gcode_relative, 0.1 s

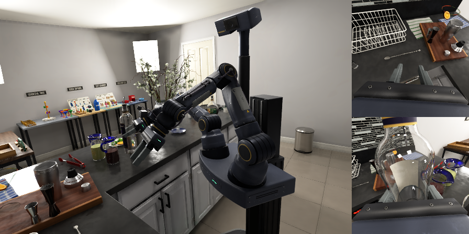R 557 -289 1131, 93 6 -37, 6 -100 -1, 73. L 532 149 1166, 73 7 -68, 10 -100 0, 42. Base. Camera 549 779 1466, -26 -93 -25, -95 29 -8

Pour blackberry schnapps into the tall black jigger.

T1 G91 G1 X0.4 Y0.5 Z-0.1 A0.0 B0.0 C0.0 S63.5
T2 G91 G1 X0.8 Y0.3 Z-0.4
M100 (base) 21.2 3.5 -0.5
